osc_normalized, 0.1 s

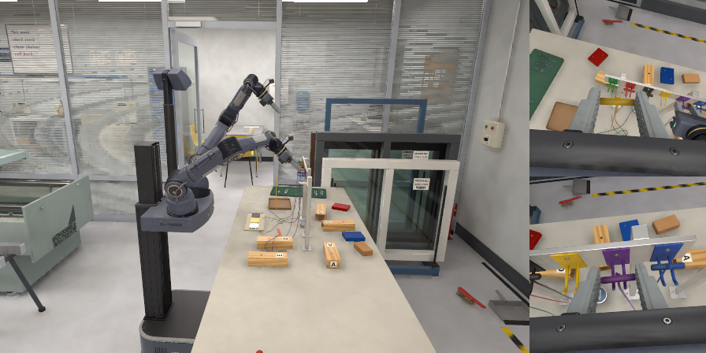R 655 7 1175, 73 1 -68, 1 -100 0, 39. L 536 213 1454, 70 14 -71, 20 -98 1, 39. Base. Camera 585 -1816 1637, -6 96 -27, 100 6 1

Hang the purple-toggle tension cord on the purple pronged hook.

[0.010, 0.004, -0.022, 0.000, 0.000, 0.000, 0.47, 0.000, 0.000, 0.000, 0.000, 0.000, 0.000, 1.00, 0.000, 0.000, 0.000]
